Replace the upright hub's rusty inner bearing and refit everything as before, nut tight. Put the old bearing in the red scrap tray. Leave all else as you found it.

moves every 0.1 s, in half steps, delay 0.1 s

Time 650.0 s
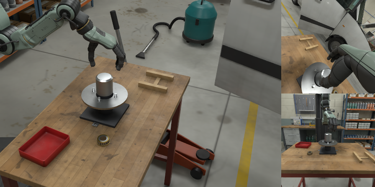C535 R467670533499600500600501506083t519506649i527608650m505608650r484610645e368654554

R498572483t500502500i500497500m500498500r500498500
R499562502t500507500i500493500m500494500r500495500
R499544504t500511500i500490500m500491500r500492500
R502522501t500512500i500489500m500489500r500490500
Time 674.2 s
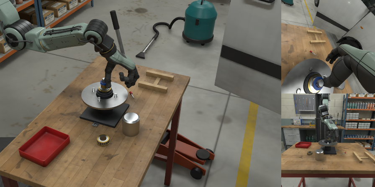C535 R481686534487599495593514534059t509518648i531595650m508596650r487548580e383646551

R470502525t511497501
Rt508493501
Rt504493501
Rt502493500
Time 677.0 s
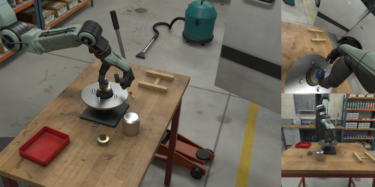C535 R479686529487599495593514535068t517509648i531595650m508596650r487548580e383644548

R503500548t503508500
R477502546
R457502530501500498500t508499501
R448500502504500495500t506495501
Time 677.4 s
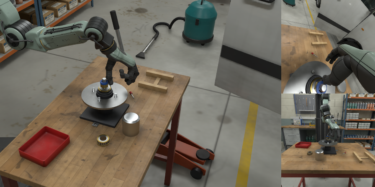C535 R479685538487599494592514536054t517523648i531595650m508596650r487548580e380648552

R450498476505502491500t501500501i500497500m500497501
R466496456505502486500t498503500i500495500m500495500
R474496455507500485500t496504500i500495500
R474496468506498489500t495500500i500495500m500495500
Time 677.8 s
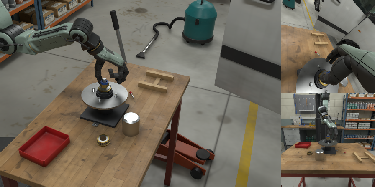C535 R470684532495600498594505535053t524520649i531592650m508592650r487548580e370652551

R478496486503498492500t497503499i500499500m500499500
Rt500513498i500493499m500493499r500500498
R494498501t501527494i499488498m499488497r500500496
Rt500499500i500499500m500498500r500500501
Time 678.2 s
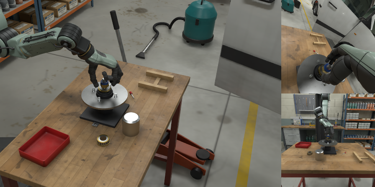C535 R467684529500600500593500536039t520529648i531586650m508587649r487548579e367654550

Rm500503501r500500502
R503502500t499487502i501507501m500506502
Rt499498501i500498500m500499501
R500502500500496500500t500505500i500495500m500495500
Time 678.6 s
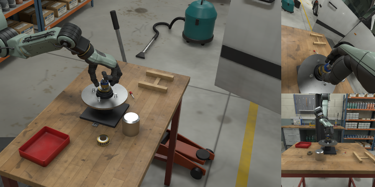C535 R467684529500600500593500536044t520524648i531587650m508587650r487548580e367654550

R500504500500492500500
Rt500506500i500496500m500495500
Ri500495500m500495500
Rt500503500i500495500m500495500
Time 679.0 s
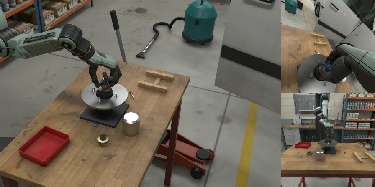C535 R467685529500600500592500539031t520531649i531581650m508581650r487548580e368653550

Rt500504500i500495500m500495500
Rt500500499i500499500m500499500
Rt501510498i499496499m500496498r500500498
Rt502519495i499492497m500491496r500500496
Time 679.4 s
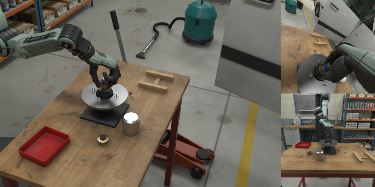C535 R467685529500600500592500539027t520532648i531578650m508578650r487548579e368653550

Rt502525493i498488496m499488495
R498500499500494500500r500500496
R500498500500474500500t502524492i498487496m499488495r500500497
R500498500500456500500r500500497
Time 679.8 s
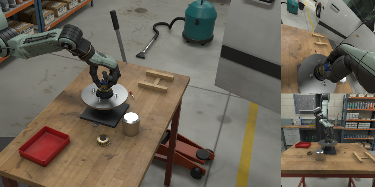C535 R466685529500600500588500547024t520534648i530577650m507577650r487549574e369652549

R500498500500448500500r500501497
R500492500500450500500
R500478500502470501500r500501497
R500464500
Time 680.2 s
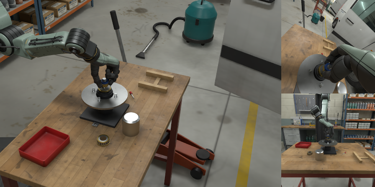C535 R467682529500600500568500573024t520535648i530577650m508577650r487550571e377647543

R497452500r500501497
R498450499
R500470500
R502490501t501523493r500501499
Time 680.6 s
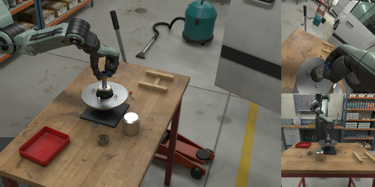C535 R466673529500600500568500573024t520535648i530577650m508577650r487551568e379646542

hold
R500500500
R493496499
R474482498500502500500
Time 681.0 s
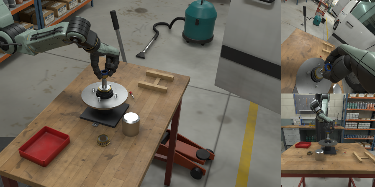C535 R466673529500600500568500573024t519534648i530577650m508577650r487551568e379646542

R451476495500506500500
R429496491500512500500
R414522487500516500500
R412542483500516500500
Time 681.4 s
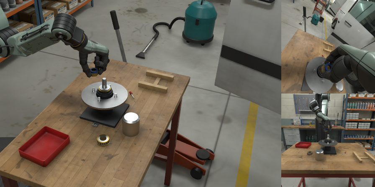C535 R452672527501600500574500567024t519534648i530577650m508577650r487551568e367652545

R418554479502516501500
R427564477500516503500
R434570474500516503500
R444576472499518502500
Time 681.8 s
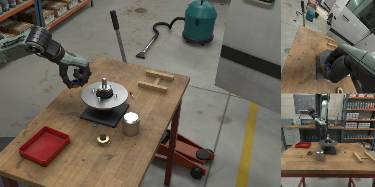C535 R435686522500600501582499557024t519534648i530577650m508577650r487551568e351659551

R452584473499518502500
R464588477500516500500
R477590480500514500500
R485582486
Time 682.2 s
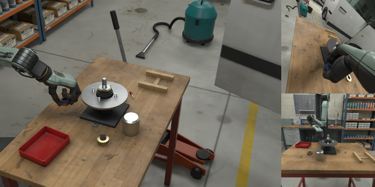C535 R427705517500600501588499547024t519534648i530577650m508577650r487551568e342662557

R495568494497502500500
R498552499
R500536500t501517496i499491498m500491497
R500518500t500505499i500497499m500497499
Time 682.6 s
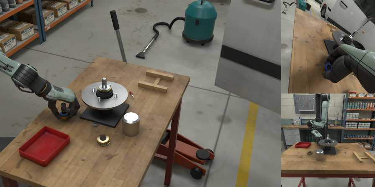C535 R426718516500600500589500546024t519534648i530577650m508577650r487551568e340662558

Rt500499500i500501500m500501500
hold
Ri500501500m500501500
Rt500499500i500501500
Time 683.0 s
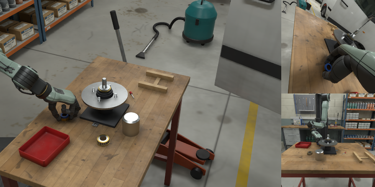C535 R426718516500600500589500546028t519532648i531579650m508579650r487551568e340662558

Rt500497500i500503500m500503500
Rt500492500i500508500m500508500r500499504
Rt500491500i500508500m500510500r500499506
Rt500491500m500506500r500499506
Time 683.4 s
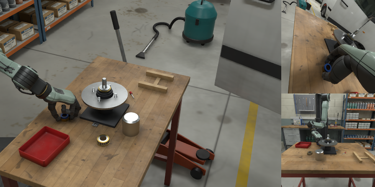C535 R426718516500600500589500546041t519526648i531586650m508586650r487550571e340662558

Rt500497500i500502500r500499506
R500496500t500501500m501500500r500499506
R500484500r500499505
R500468500r500499503
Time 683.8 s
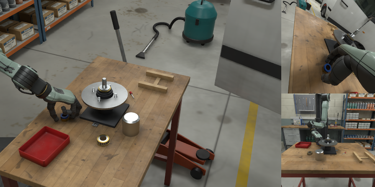C535 R426717516500600500589500546045t519524648i531588650m508588650r487549578e340662558

R503450500
R509436502
R516424505
R518422506
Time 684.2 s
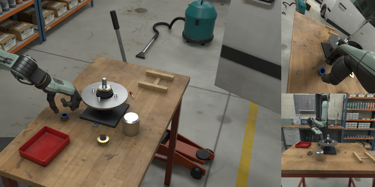C535 R427705516500600500589500546044t519524648i531588650m509588650r487548580e341662557

R518430506
R515448507
R508474503
hold
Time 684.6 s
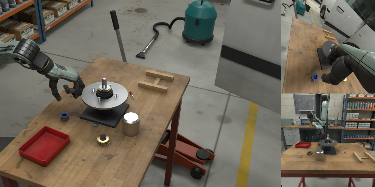C535 R431692517500600500589500546044t519524648i531588650m509588650r487548580e346661554

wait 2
Rt500498501i500504501m500501500
Rt500488502i499515502m499509501r500498511
Rt500475502i498523502m498522502r498509541
Rt500468499i497530499m497530501r497540562
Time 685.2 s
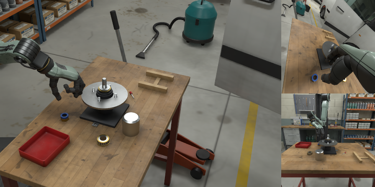C535 R431692517500600500589500546052t519521649i531593651m508590650r487548582e346661554

Rt500474497i497520498m497528499r495572552
Ri498513497r498568525
Rr501535505
Rr501516498
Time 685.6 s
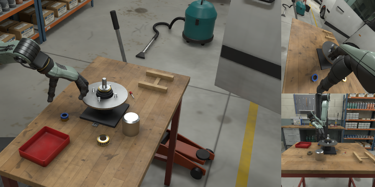C535 R431692517500600500589500546115t519488648i527623650m505624650r483617647e346661554

R499498502t500505501i500499500r501504498
R491494515490488503500t500509502i500494501m500496500r500499498
R481490534478474506500t500511501i500491501m500493500r500493499
R478486548467462507500t500511500i500490500m500490500r500490500
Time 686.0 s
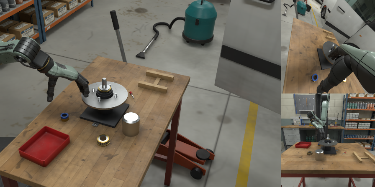C535 R429691519499600495586504551109t519493649i527620650m505623650r484621645e345661556

R476486554461454511500t500510500i500490500m500489500r500490500
R480490553460450509500t500510500i500490500m500489500r500489500
R486494550460448509500t500510500i500490500m500489500r500489500
R495500546461448511500t500511500i500490500m500489500r500489500
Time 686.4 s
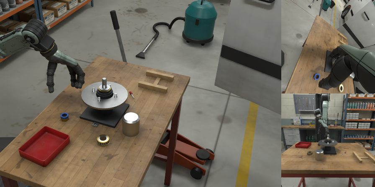C535 R424688529500594465562528573083t519506649i527607650m505609650r484608645e342663563

R503504542463448512500t500510500i500490500m500489500r500489500
R509508540464446510500t500509500i500490500m500489500r500489500
R516510538464446510500t500509500i500489500m500489500r500489500
R525516537463446509500t500508500i500489500m500489500r500489500
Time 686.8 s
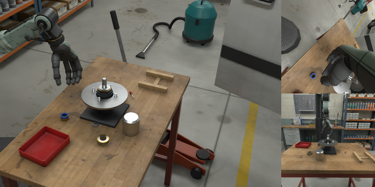C535 R426689538512580441527554579058t519518649i527594650m505596650r484594645e342663567

R533522536463446509500t500509500i500489500m500489500r500489500
R539526535464448510500t500509500i500489500m500489500r500489500
R546530535464448510500t500510500i500494500m500494500r500495500
R551532535465448509500t500504500i500494500m500494500r500495500
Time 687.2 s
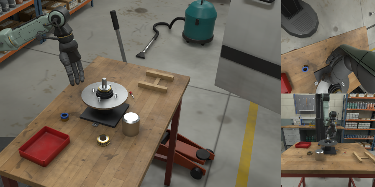C535 R435693545534562429491577564033t519529649i527580650m505582650r484581645e343663570

R552534530468452508500t500504500m500496500
R547526508478466506500t500503499i500496499m500498499
R538512484490484503500t501513497i500492498m500496499r500493500
R530504470t500502500i500496500m500497500r500498500
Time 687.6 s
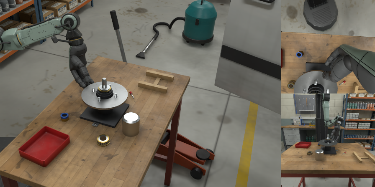C535 R446699549552550430471587540023t519535649i527575650m505578650r484577645e347662572

R523502470t500502500i500497500m500496500r500496500
R512500481t500500501i500497501m500495500r500495500
R502500494500500500500i501496500m500495500r500495500
Rt500503500i501495500m500495500r500495500
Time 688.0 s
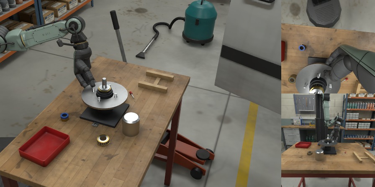C535 R451699544552550431470587540013t520539648i527570650m505572650r484571646e350661571

R500498500t500504500i500494500m500495500r500500499
Ri500499500m500495500
Rt500505499i499495498m500498499r500498499
Rt502524491i499484493m501493496r501496499
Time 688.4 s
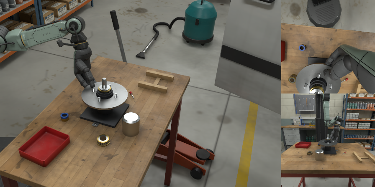C535 R451699544552550431470587540008t520541649i527568651m505568651r484571645e350661571

Rt505540480i499474488m501488493r501494498
Rt507547474i499470485m501485492r501492497
Rt507545474
R499496502i501469484m501484492
R498486503498500499500t507544475
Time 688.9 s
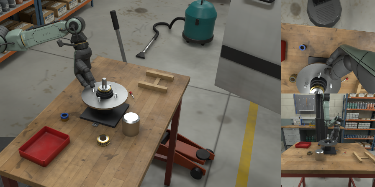C535 R451699544552549430470587539003t519546647i526567650m505568650r484570645e350661571

R498480503494500495500r501492497
R498484503490500490500
R496488502484500485500
R496492502476500482500
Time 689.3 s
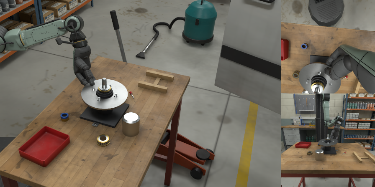C535 R451696544555540427476592531002t520546647i526566650m505567649r484568645e347662572

R498496503473500479500
R499496502474500478500
R499496502473500476500
R499496502470500477500r500497499
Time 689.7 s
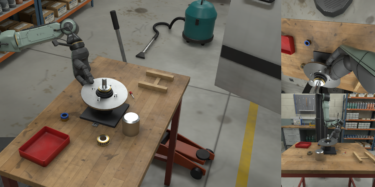C535 R451695544559515421491599512001t520545647i526565649m505566649r484566644e340663573

R499498502470498477500
R502496501472498478500
R500494500472500478500t507546474i499471486m501487494r500498500
R500494500471500475500
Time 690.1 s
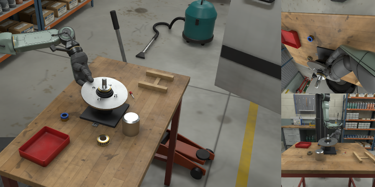C535 R451694543559489420506599491002t520544648i527564649m505565648r484565644e336663573

R500486500473498476500
R500464500479498481500
R500444500485500486500
R500432500487500490500
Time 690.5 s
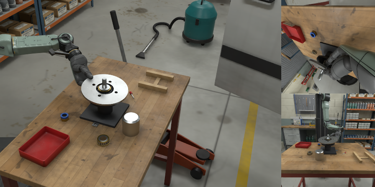C535 R451688544558473423516596478004t520543648i527565649m504567649r484565644e335664573

R500424497489500491500
R500424497492500491500
R500438497492500491500
R498466499
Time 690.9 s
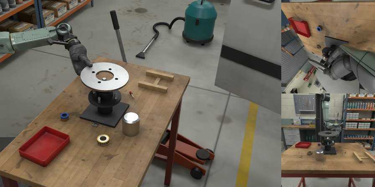C535 R451674544558470424518595476004t520543648i527565649m504567649r484565644e334664572

R500486500
Rt506548472i498472485m503485492r500499500
hold
R505486504
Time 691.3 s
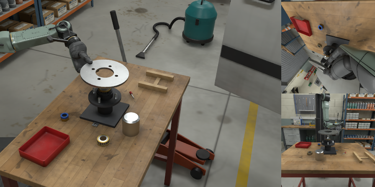C535 R451673544558469424518595475004t520543648i528564649m506567649r484566645e334664572

R519468517495496494500t505548472i498473486
R539460535496490495500
R558474550495482496500
R567496557497478498500
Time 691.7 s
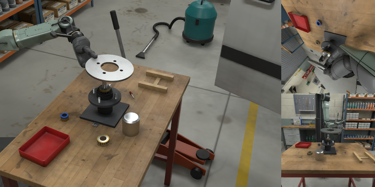C535 R458668549562470427519595477004t520543648i527565649m507567649r484566645e338663574

R568506560498478499500
R566510559498478499500
R564516557498478496500
R566520556498476496500
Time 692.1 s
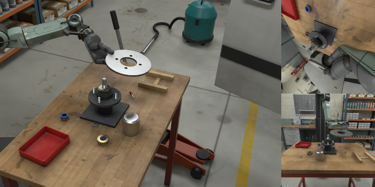C535 R473672563574474438519596482004t520543648i527565649m507567649r484566645e347662577

R566522556500476497500
R566524556501476498500
R564526555500476497500
R562530553500476497500
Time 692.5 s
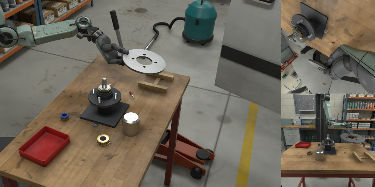C535 R491679578585477453520597488004t520543648i527565649m507567649r484566645e358658582

R561536552501478498500
R556542548502480497500
R545548540501486496500
R532552530501492496500
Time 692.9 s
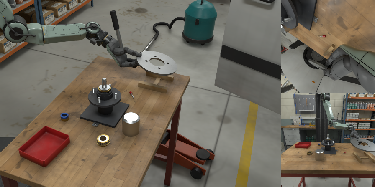C535 R503690589591480464519598492004t520543648i527565649m507567649r484566645e369654586

R516548515503496500500
R502542504504498505500
R496530499505500509500
R494520498507500513500
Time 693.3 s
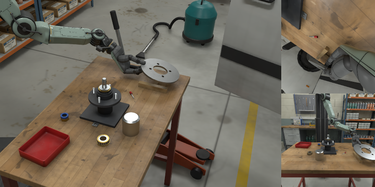C535 R506702591593488465511599495004t520543648i527565649m507568649r484567645e375651588

R494508498508500519500
R493502499510500523500
R493504499512500527500
R493508499512500530500
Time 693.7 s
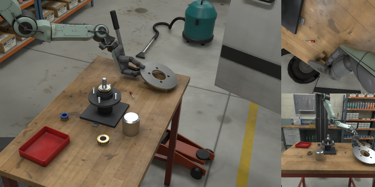C535 R505705591593507465493600503002t520545648i527565649m507566649r484566645e376650588

R493510502511500531500
R496512502511500531500t507545474i499470485r500495498
R496512502513500533500
R497510500514500534500
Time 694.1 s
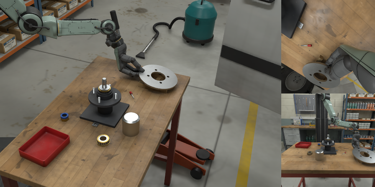C535 R504709591588533466469594511001t520548646i527567650m507568650r483568646e383646587

R498510499514500534500t506542476i498468484m499482491r501492497
R498510499514500534500
R500508500514500531500t506540477i498467483m500481490r502489496
R500510500512500524500t504529486i498475489m502486493r501491497
